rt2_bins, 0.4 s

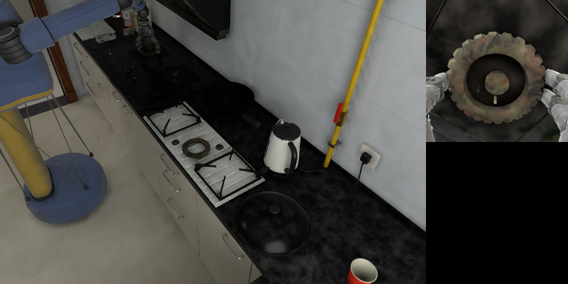R 834 235 37, 0 0 -100, -63 78 0, 128, tips 0 -77 177, 15 73 178, -15 73 178. Base. Camera 208 -1867 1114, 35 65 -68, 88 -48 -1

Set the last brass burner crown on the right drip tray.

0 128 128 128 128 128 128 16 128 123 128 128 134 128 128 134 128 128 128 128
